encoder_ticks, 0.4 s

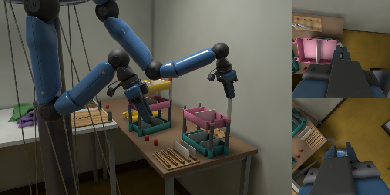R joints -15 -7 139 0 -106 0, 418 -125 324, 42 12 -90, 26 -97 0, 34. L joints 7 34 81 -10 -98 31, 666 327 312, 25 21 -95, 66 -76 0, 10. Torso joints 821. Base. Camera 746 -944 636, -36 89 -27, 93 37 -1
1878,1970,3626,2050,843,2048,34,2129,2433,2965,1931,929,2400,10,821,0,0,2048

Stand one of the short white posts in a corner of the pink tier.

1877,1977,3620,2049,840,2049,34,2131,2432,2934,1936,951,2402,0,820,0,0,2048
